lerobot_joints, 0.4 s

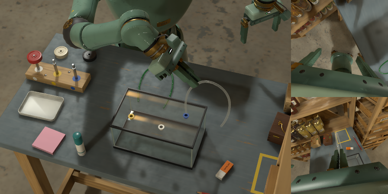R joints 110 33 -55 67 110 -90 19, 744 -191 278, 59 49 -64, 64 -77 0, 5. L joints 117 36 -83 97 144 -126 108, 547 163 124, 0 0 -100, 0 -100 0, 110. Torso joints 167. Camera 1459 -608 1245, -59 23 -78, 42 90 -6
{"right_j1.pos": 110.3, "right_j2.pos": 33.0, "right_j3.pos": -54.7, "right_j4.pos": 67.4, "right_j5.pos": 110.0, "right_j6.pos": -89.7, "right_j7.pos": 19.1, "right_grip.pos": 4, "left_j1.pos": 117.1, "left_j2.pos": 35.7, "left_j3.pos": -83.3, "left_j4.pos": 97.1, "left_j5.pos": 144.3, "left_j6.pos": -126.4, "left_j7.pos": 107.6, "left_grip.pos": 100, "t1.pos": 166.8}

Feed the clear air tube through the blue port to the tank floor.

{"right_j1.pos": 110.3, "right_j2.pos": 33.0, "right_j3.pos": -54.7, "right_j4.pos": 67.4, "right_j5.pos": 110.0, "right_j6.pos": -89.7, "right_j7.pos": 19.0, "right_grip.pos": 0, "left_j1.pos": 117.1, "left_j2.pos": 35.6, "left_j3.pos": -83.3, "left_j4.pos": 97.1, "left_j5.pos": 144.3, "left_j6.pos": -126.4, "left_j7.pos": 107.6, "left_grip.pos": 100, "t1.pos": 166.8}
